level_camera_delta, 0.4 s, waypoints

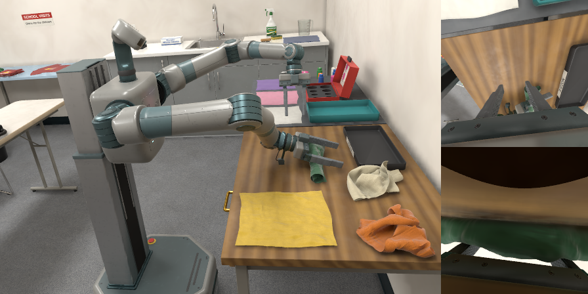R 386 647 1244, 95 29 -13, 16 -8 98, 128. L 273 557 1489, -5 93 -37, 99 0 -14, 60. Base. Camera 1497, -4 42 91, 100 9 0

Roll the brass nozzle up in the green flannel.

R508504500502501498500 L500500500502500500500 B500500500
